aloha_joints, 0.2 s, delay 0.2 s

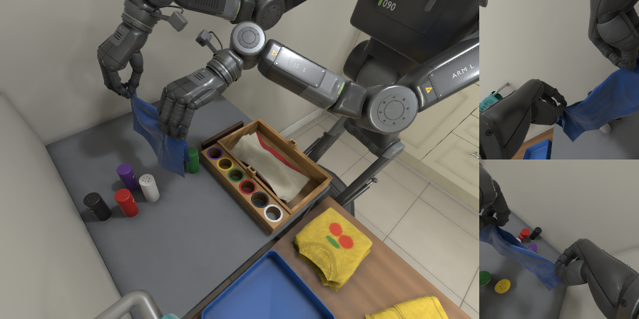R joints 65 4 -14 46 17 -73 -8, 710 -180 242, 1 -5 -100, 97 25 0, 0, tips 14 48 121, 17 58 125, 4 55 125, -13 51 122, -28 53 109. L joints 55 -7 -50 64 -20 -73 64, 671 -25 242, 45 11 -88, -86 -20 -47, 0, tips 17 -51 120, 26 -57 126, 3 -54 124, -13 -50 122, -27 -53 110. Torso joints 397. Base. Camera 763 343 608, -37 -50 -78, -86 51 8
[0.963, -0.117, -0.881, 1.112, -0.346, -1.281, 1.115, 0.00, 0.017, -0.051, 0.120, 0.026, -0.057, 0.126, 0.003, -0.054, 0.124, -0.013, -0.050, 0.122, -0.027, -0.053, 0.110, 1.136, 0.072, -0.250, 0.805, 0.304, -1.267, -0.136, 0.00, 0.014, 0.048, 0.121, 0.017, 0.058, 0.125, 0.004, 0.055, 0.125, -0.013, 0.051, 0.122, -0.028, 0.053, 0.109, 0.397, 0.000, 0.000, 0.000]

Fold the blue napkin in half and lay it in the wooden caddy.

[0.964, -0.117, -0.881, 1.108, -0.346, -1.279, 1.115, 0.00, 0.019, -0.071, 0.109, 0.020, -0.039, 0.118, 0.004, -0.047, 0.121, -0.013, -0.050, 0.122, -0.027, -0.052, 0.110, 1.137, 0.072, -0.250, 0.800, 0.304, -1.264, -0.138, 0.00, 0.019, 0.069, 0.110, 0.019, 0.039, 0.117, 0.004, 0.047, 0.121, -0.013, 0.051, 0.122, -0.028, 0.053, 0.109, 0.397, -0.001, 0.001, 0.000]
